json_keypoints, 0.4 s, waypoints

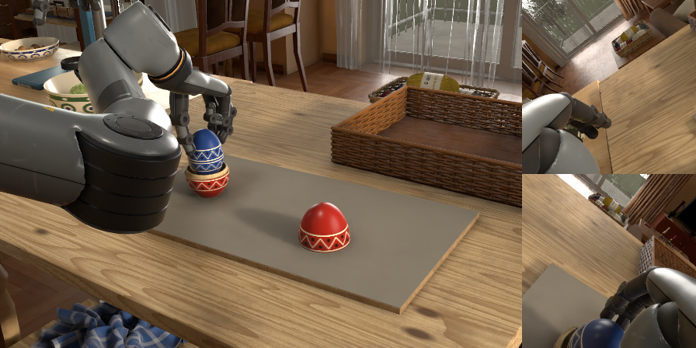R 608 -293 105, 4 0 -100, 97 -25 4, 42, tips 17 18 124, 26 77 125, 6 76 124, -14 43 56. L 604 -60 298, 0 0 -100, -100 0 0, 96, tips 17 13 122, 29 -106 123, 6 -107 125, -18 -107 121. Base. Camera -239 -844 490, 81 43 -41, 45 -89 -5
{"right": {"points": [603.4, -292.2, 224.4, 578.5, -285.1, 103.2, 638.4, -300.3, 105.8], "thumb": [16.6, 18.4, 123.6], "index": [26.3, 77.1, 124.8], "middle": [5.6, 76.4, 124.4], "ring": [-13.6, 43.2, 56.2]}, "left": {"points": [603.9, -59.6, 417.6, 545.8, -59.5, 297.6, 661.8, -59.5, 297.6], "thumb": [16.8, 12.6, 122.0], "index": [29.1, -106.0, 123.5], "middle": [5.6, -106.9, 124.6], "ring": [-18.0, -107.0, 121.0]}, "base": [0.0, 0.0, 0.000]}

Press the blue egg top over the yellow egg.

{"right": {"points": [603.4, -292.2, 196.3, 585.8, -286.9, 75.5, 631.4, -298.4, 77.5], "thumb": [18.2, 36.3, 120.4], "index": [25.4, 67.6, 123.4], "middle": [5.6, 67.8, 122.5], "ring": [-13.5, 43.3, 56.1]}, "left": {"points": [603.7, -59.6, 417.7, 545.6, -59.6, 297.7, 661.6, -59.6, 297.7]}, "base": [0.2, -0.1, 0.000]}
